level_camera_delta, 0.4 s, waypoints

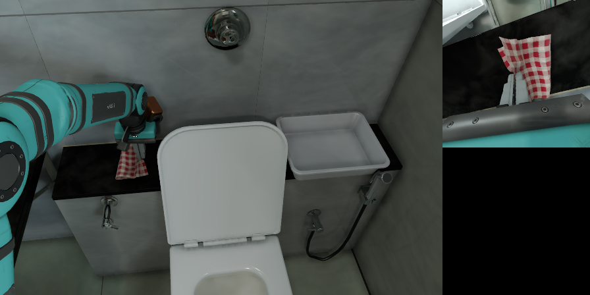R -230 826 740, 0 100 5, -100 0 -5, 2. Camera 1464, 1 73 68, 100 -2 0

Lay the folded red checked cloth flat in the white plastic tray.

R500360487500500500498
